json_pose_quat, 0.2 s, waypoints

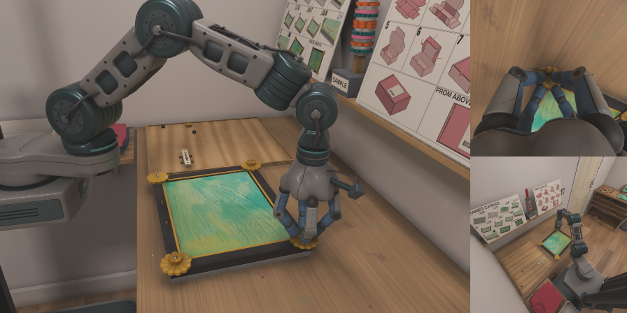R 624 -284 59, 0 0 -100, -96 28 0, 21, tips 0 -19 156, 20 0 157, 0 20 157, -20 0 157. Base. Camera 341 -844 520, 21 87 -44, 97 -23 1
{"arm": {"position": [0.624, -0.284, 0.059], "rotation": [0.003, -0.599, 0.801, 0.001], "gripper": 0.021, "thumb": [0.000, -0.019, 0.156], "index": [0.020, 0.000, 0.157], "middle": [0.000, 0.020, 0.157], "ring": [-0.020, 0.000, 0.157]}, "base": [0.000, 0.000, 0.000]}

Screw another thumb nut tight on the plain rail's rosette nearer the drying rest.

{"arm": {"position": [0.623, -0.283, 0.060], "rotation": [-0.002, -0.620, 0.785, 0.003], "gripper": 0.027, "thumb": [0.000, -0.023, 0.156], "index": [0.024, 0.000, 0.157], "middle": [0.000, 0.024, 0.157], "ring": [-0.024, 0.000, 0.157]}, "base": [-0.001, 0.000, 0.000]}
